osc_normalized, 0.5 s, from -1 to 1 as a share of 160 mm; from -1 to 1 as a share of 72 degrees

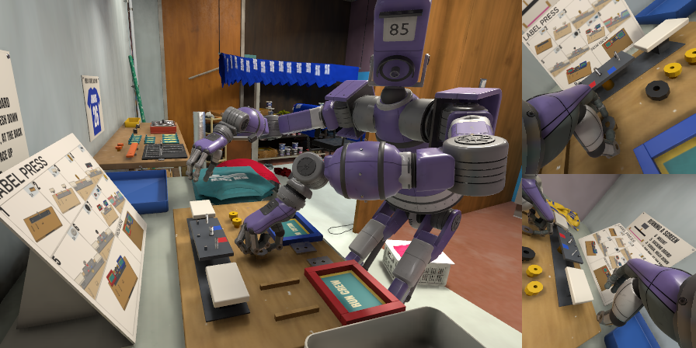R 646 -223 129, 37 -2 -93, 81 50 31, 45, tips 15 17 124, 24 77 125, 6 77 125, -10 40 66. L 622 68 22, 0 0 -100, -97 26 0, 16, tips 17 -24 106, 17 -67 108, 6 -44 68, -10 -41 61. Base. Camera 954 562 390, -53 -80 -29, -84 54 3

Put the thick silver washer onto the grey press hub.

[0.000, 0.000, 0.000, 0.000, 0.000, 0.000, 0.05, 0.000, 0.000, 0.000, 0.000, 0.000, 0.000, 0.000, 0.000, 0.000, 0.000, 0.000, 0.000, -0.002, 0.001, 0.139, 0.000, 0.000, 0.000, 0.72, 0.000, 0.000, 0.000, 0.000, 0.000, 0.000, 0.000, 0.000, 0.000, 0.000, 0.000, 0.000, 0.000, 0.000, 0.000]
